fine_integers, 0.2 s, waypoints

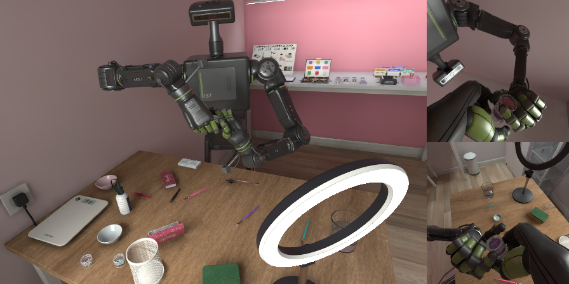R 440 9 291, -55 24 -80, 78 51 -37, 0, tips 16 40 123, 16 64 124, 7 45 62, -10 43 56, -22 42 51. L 453 26 337, 59 -23 77, 74 54 -40, 25, tips 15 -19 125, 15 -74 125, 6 -43 76, -10 -41 65, -21 -39 59. Base. Camera 1202 111 621, -89 -12 -45, -10 99 -8
43989,933,29079,-13029,-21396,1071,15,1607,3980,12298,1608,6448,12418,655,4543,6209,-1028,4294,5608,-2194,4181,5099,45271,2589,33697,-1125,7104,-10154,2497,1531,-1892,12466,1485,-7450,12521,628,-4329,7619,-978,-4092,6511,-2115,-3852,5883,0,0,0

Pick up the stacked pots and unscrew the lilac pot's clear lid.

43958,965,29039,-13125,-21523,1057,0,1709,5389,11796,1782,5248,12116,648,4410,6416,-1042,4322,5600,-2137,4135,5135,44959,2579,33342,-567,6657,-10742,2505,1509,-1882,12480,1475,-7393,12498,629,-4412,7697,-978,-3993,6580,-2054,-3846,5875,6,4,2
